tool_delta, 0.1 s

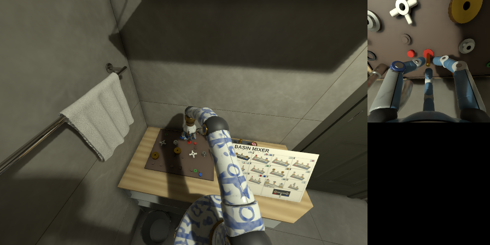R 42 765 603, -1 100 -1, -74 0 68, 20, tips 0 -17 147, 16 10 146, -16 10 146. Base. Camera 834, 0 71 71, 100 0 0

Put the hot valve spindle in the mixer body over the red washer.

R500500510500500500491t500506500i496497500m504498500 B500500500
